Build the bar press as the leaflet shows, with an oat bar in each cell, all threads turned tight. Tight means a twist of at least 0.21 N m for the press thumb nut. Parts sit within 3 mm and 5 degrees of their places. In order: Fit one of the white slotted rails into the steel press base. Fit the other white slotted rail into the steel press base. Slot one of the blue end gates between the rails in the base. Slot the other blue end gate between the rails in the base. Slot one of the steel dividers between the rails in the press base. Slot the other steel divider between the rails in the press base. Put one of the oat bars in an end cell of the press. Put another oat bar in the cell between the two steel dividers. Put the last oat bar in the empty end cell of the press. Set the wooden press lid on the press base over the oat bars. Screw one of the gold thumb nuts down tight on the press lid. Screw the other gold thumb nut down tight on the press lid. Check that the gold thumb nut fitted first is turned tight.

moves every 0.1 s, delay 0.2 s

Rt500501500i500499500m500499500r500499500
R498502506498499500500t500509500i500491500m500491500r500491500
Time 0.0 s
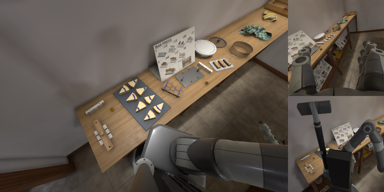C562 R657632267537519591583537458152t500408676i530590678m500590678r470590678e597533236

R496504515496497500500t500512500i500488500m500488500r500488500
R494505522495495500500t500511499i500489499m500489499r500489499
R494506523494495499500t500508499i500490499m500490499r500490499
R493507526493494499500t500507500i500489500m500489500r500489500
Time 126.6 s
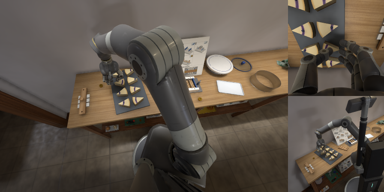C562 R445654364498600500401498484018t500479676i530519678m500519678r470519678e508543297

R442500482
R443500481500499501500e468524495
R443501479
R444502476500499501500
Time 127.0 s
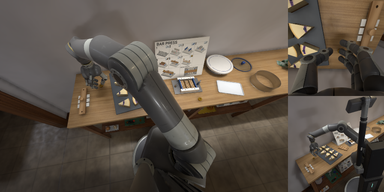C562 R419654357497600500401497483018t500479676i530519678m500519678r470519678e495552297

R447503474500498501500
R453509475
R459517478
R472523486
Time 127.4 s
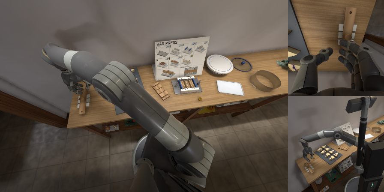C562 R395656346497600499402497481018t500479676i530519678m500519678r470519678e480565295

R486524493
R496515497
hold
R500499500
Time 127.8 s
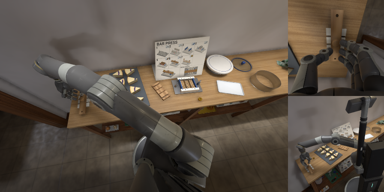C562 R385665340497600499402497481017t500479676i530519678m500519678r470519678e472578293

hold
R500501501t500496500i500504500m500504500r500504500
R500506500t500488500i500513500m500512500r500512500
R500513499500499501500t500487500m500513500r500513500
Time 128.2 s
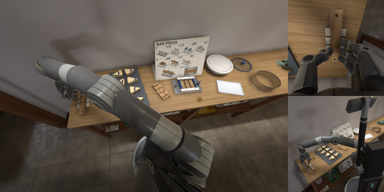C562 R384666340496600499402496481018t500479676i530519678m500519678r470519678e472578293

R500518499
R500518500
R500517500
R500514499
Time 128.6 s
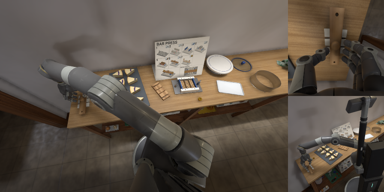C562 R384671340495600499402495480042t500467676i530531678m500532678r470532679e471579294

R501507499
hold
R500499500
hold
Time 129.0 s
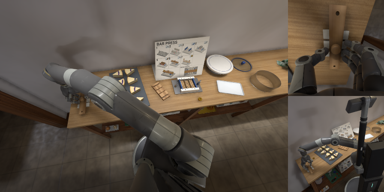C562 R384676340495600499402495480044t500465676i530532678m500533678r470533679e471581294

R500500500t500504500i500495500m500495500r500495500
Rt500505500i500494500r500494500
Rt500505500m500495500r500494500
Rt500505500i500494500m500495500r500494500
Rt500505500i500494500m500495500r500494500
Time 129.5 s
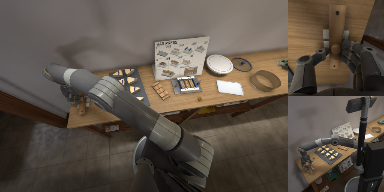C562 R384676340495600499402495480037t500469676i530528678m500529678r470528679e471581294

Rt500505500i500494500m500495500r500494500
Rt500505500i500494500m500495500r500494500
Rt500505500i500494500m500495500r500494500
Rt500499500i500494500m500495500r500494500
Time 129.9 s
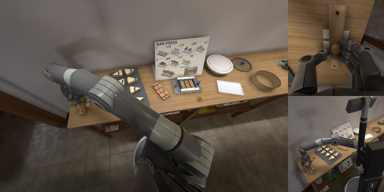C562 R384676340495600499402495480026t500474676i530521678m500523678r470522679e471581294

Rt500499500i500494500m500499500r500494500
Ri500494500r500494500
Ri500494499m500500499r500494499
Ri500494499r500493499
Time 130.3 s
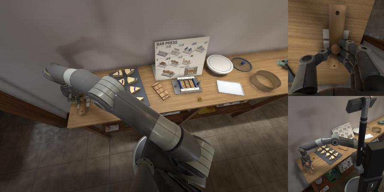C562 R384676340495600499402495480024t500474676i530514679m500521679r470515679e471581294

Rt500502499i500499499m500498499r500499499
Rt500506498i500499499m500496499r500499499
Rt500509497i500498499m500494499r500498499
Rt500507498m500495499r500498499
hold
R500497500m500495499
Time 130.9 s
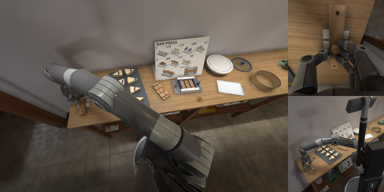C562 R384676340495600499402495480022t500476675i530510678m500521678r470509677e471581294

R500488500
R501476500i500497499m500494498
R502463500500501500500t500506498i500496499r500499500
R506456502500502500500t500507498m500493498
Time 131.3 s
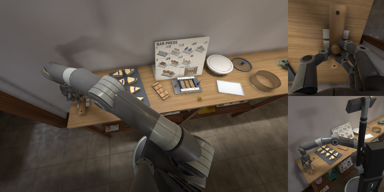C562 R384673340495600499402495480021t500476675i530511678m500521679r470508677e471581294

R518457509500505499500t500508497i500496498
R532462516500509499500r500499500
R542469522499513499500i500495498m500492498
R548475524499515499500m500492497
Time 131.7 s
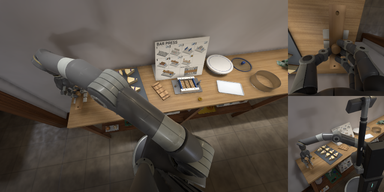C562 R390656343495600500401495486021t500477675i530510678m500521679r470507677e475572293

R552481524500515499500
R554484522500514499500e528469497
R557487521499514499500e528472496
R557489519499514499500
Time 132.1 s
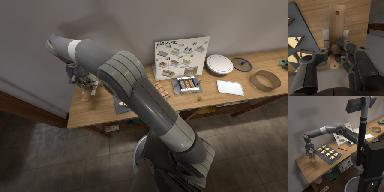C562 R411646353496600501400496508020t500477675i530510678m500520678r470506677e488556293

R558491517500514499500
R558492515500513499500
R559494515500513499500
R559495515500513499500
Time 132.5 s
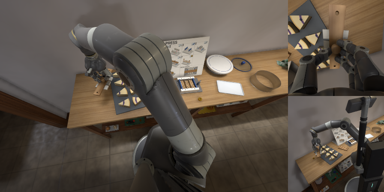C562 R436642361496600501404496529020t500477675i530510678m500520678r470506677e501544291

R559496513499513499500
R559496512499513499500
R559496512500512499500
R559497512500512500500e519491494
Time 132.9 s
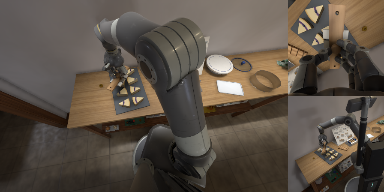C562 R462640367497600502412496547020t500477675i530510678m500520678r470506677e513536289

R559497511500512500500
R560498511500512499500
R560498510500512499500
R560499510500512499500
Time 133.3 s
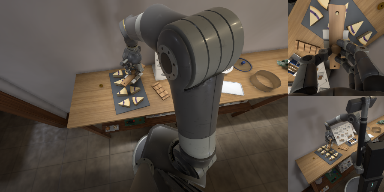C562 R488638373497600503422496563020t500477675i530510678m500520678r470506677e522531286

R560499509500513499500
R559500508500513500500
R560501507500513500500
R560501505500512500500
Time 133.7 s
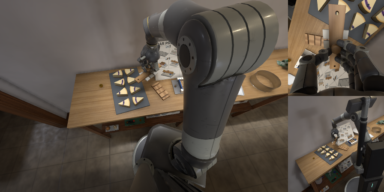C562 R515638377498600503436496576020t500477675i530510678m500520678r470506677e530529286

R560502504500512499500
R560503503500513499500e509501506
R561505501500513500500e509502507
R560507498500513500500
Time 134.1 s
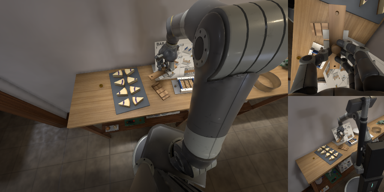C562 R541640379499600503451496587020t500477675i530510678m500520678r470506677e537528287

R559509494500513500500
R557510492501513499500
R553512492501512499500
R549514491500511500500
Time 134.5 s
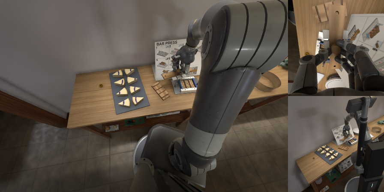C562 R567643378499600504470496595020t500477675i530510678m500520678r470506677e542529290

R543518492500509500500
R537521493500508500500
R523523496501505500500
R511523498501503499500
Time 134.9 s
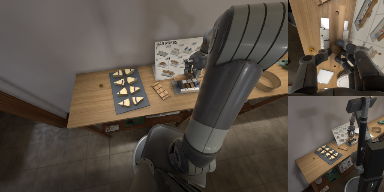C562 R588651374499600504485496599020t500477675i530510678m500520678r470506677e548531295

R503514499500501499500
hold
hold
hold
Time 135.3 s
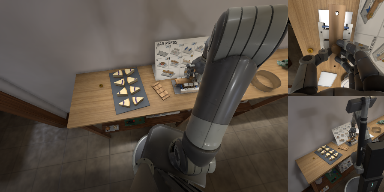C562 R593659373500600504489496599020t500477675i530510678m500520678r470506677e551534300

R500501499503500501500
R500503498504500502500
R501503497503501502500
R501504499
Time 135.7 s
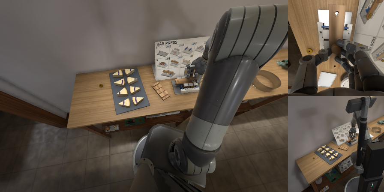C562 R593659373499600507489493599020t500477675i530510678m500520678r470506677e551534299

R500505500t500507499m500491497r500499500
R500505500
R500503500
hold
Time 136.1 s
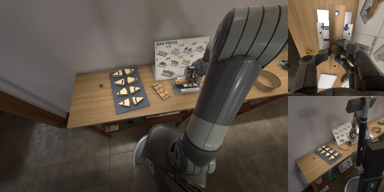C562 R593661373498600508490491599021t500477675i530510678m500520678r470506677e552534299

hold
hold
R500504500e498502504
R500509500e498504507
R500509500
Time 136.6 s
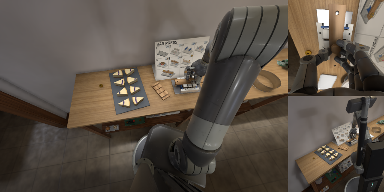C562 R593662373498600509490491599020t500476676i530510678m500520678r470505677e552534300

R501505500
R500502500
R498502500
R499503500
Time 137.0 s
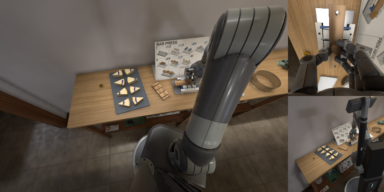C562 R593665373498600508490491599020t500476676i530510678m500520678r470505677e552536302

R500504500
R500506500
R500507499
hold
